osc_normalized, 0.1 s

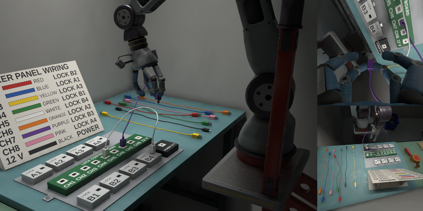R 637 66 210, -33 -2 -94, 86 -41 -30, 47, tips 18 -31 131, 18 32 130, -18 14 145, -18 -13 144. Base. Camera 50 986 533, 50 -81 -31, -85 -53 1

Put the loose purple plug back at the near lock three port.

[0.011, 0.090, -0.010, -0.045, -0.014, -0.203, 0.25, 0.000, 0.000, 0.000, 0.000, 0.000, 0.000, 0.000, 0.000, 0.000, 0.000, 0.000, 0.000, 0.000, 0.000, 0.000]
